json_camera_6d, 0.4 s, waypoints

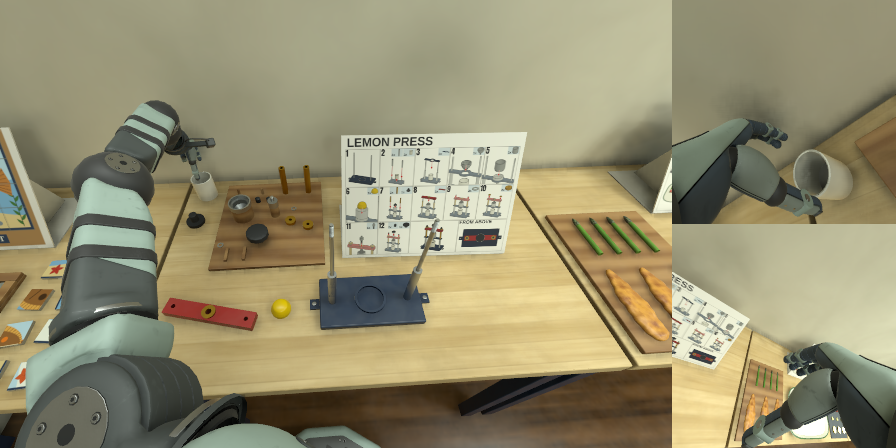R 399 -118 237, 0 65 76, 44 -68 59, 81, tips 13 -10 103, 18 89 104, 3 90 105, -11 90 102. L -394 -162 824, -1 66 76, 32 72 -62, 74, tips 12 4 105, 20 -83 105, 6 -83 105, -8 -34 55. Base. Head 26 49. Camera 1478, 0 -65 -76
{"right": {"position": [0.399, -0.118, 0.237], "rotation": [-0.896, -0.335, 0.290, 0.444, -0.677, 0.587], "gripper": 0.081, "thumb": [0.013, -0.010, 0.103], "index": [0.018, 0.089, 0.104], "middle": [0.003, 0.090, 0.105], "ring": [-0.011, 0.090, 0.102]}, "left": {"position": [-0.394, -0.162, 0.824], "rotation": [0.946, -0.239, 0.217, 0.323, 0.716, -0.619], "gripper": 0.074, "thumb": [0.012, 0.004, 0.105], "index": [0.020, -0.083, 0.105], "middle": [0.006, -0.083, 0.105], "ring": [-0.008, -0.034, 0.055]}, "base": [0.000, 0.000, 0.000], "head": [0.459, 0.856]}

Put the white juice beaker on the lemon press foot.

{"right": {"position": [0.399, -0.117, 0.237], "rotation": [-0.896, -0.336, 0.290, 0.443, -0.678, 0.586], "gripper": 0.081, "thumb": [0.013, -0.010, 0.103], "index": [0.018, 0.089, 0.104], "middle": [0.003, 0.090, 0.105], "ring": [-0.011, 0.090, 0.102]}, "left": {"position": [-0.395, -0.155, 0.831], "rotation": [0.946, -0.238, 0.219, 0.324, 0.713, -0.621], "gripper": 0.074, "thumb": [0.012, 0.004, 0.105], "index": [0.020, -0.083, 0.105], "middle": [0.006, -0.082, 0.105], "ring": [-0.008, -0.034, 0.055]}, "base": [0.000, 0.000, -0.001], "head": [0.457, 0.855]}
